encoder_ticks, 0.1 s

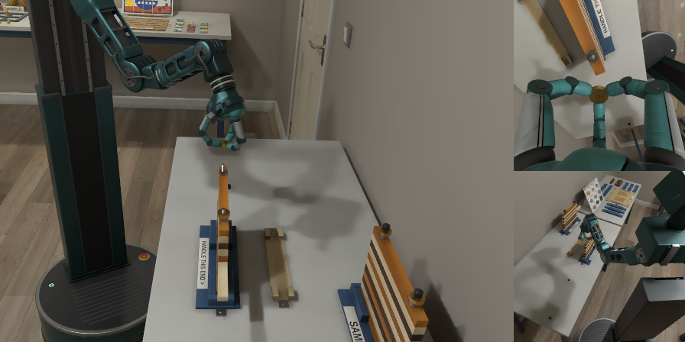R joints -27 36 86 -10 -84 -166, 570 223 274, 0 0 -100, -98 -18 0, 22, tips 0 -21 135, 17 10 136, -16 9 135. Torso joints 835. Base. Camera 1570 -326 864, -73 47 -50, 52 85 6
1746,2460,3025,1930,1097,158,22,0,-21,135,17,10,136,-16,9,135,835,0,0,2048

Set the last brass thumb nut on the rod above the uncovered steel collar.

1774,2503,2980,1926,1103,157,8,0,-17,133,12,6,133,-11,5,132,835,0,0,2048
